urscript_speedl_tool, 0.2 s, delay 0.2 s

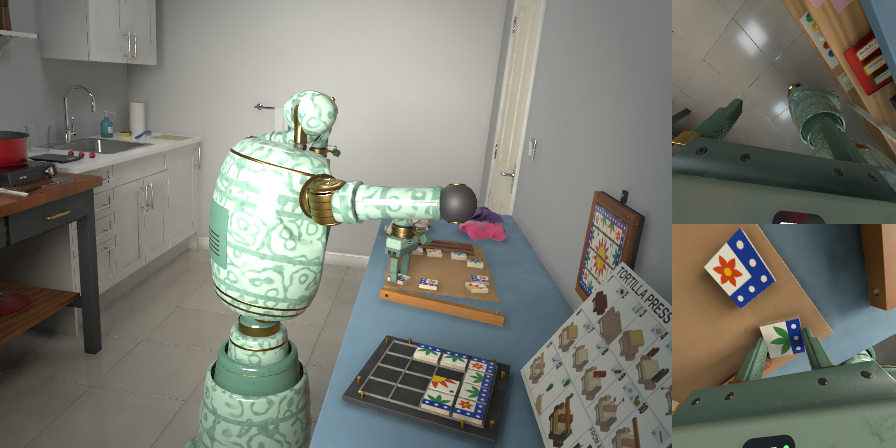R 221 544 1470, 0 100 0, -59 0 -81, 49. L -45 403 1936, 0 100 0, 44 0 -90, 110. Base. Camera 569, 2 26 96, 100 -7 0

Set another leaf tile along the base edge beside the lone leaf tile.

speedl(in_tool([0.017, 0.006, -0.067, 0.00, 0.00, 0.00]), a=5) # right
rq_move(164) # right
speedl(in_tool([0.000, 0.000, 0.000, 0.00, 0.00, 0.00]), a=5) # left
rq_move(0) # left
set_base([0.000, 0.000, 0.00])
